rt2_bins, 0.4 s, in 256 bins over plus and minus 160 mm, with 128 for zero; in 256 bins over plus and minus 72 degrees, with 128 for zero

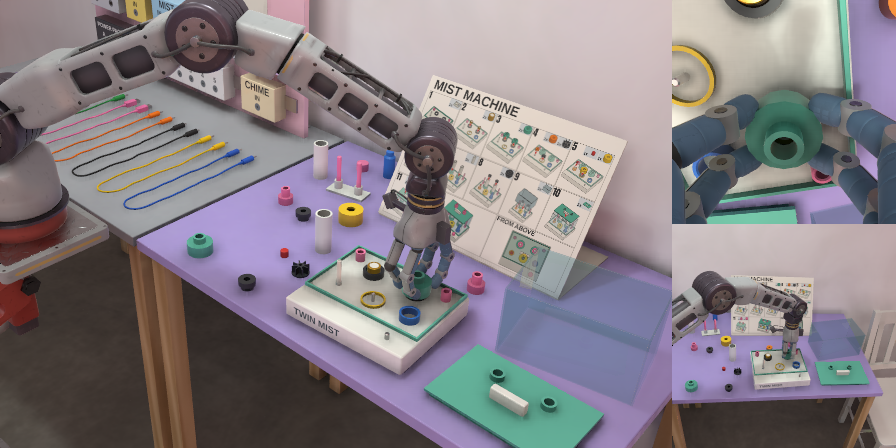R 666 -624 829, 0 1 -100, 99 -11 0, 30, tips 19 -23 145, 18 23 146, -18 22 146, -18 -23 146. Base. Camera -265 -1258 1634, 64 56 -53, 67 -74 3

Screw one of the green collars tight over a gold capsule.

0 128 128 128 128 128 37 225 128 128 128 128 128 128 128 128 128 128 127 128 128 128 128
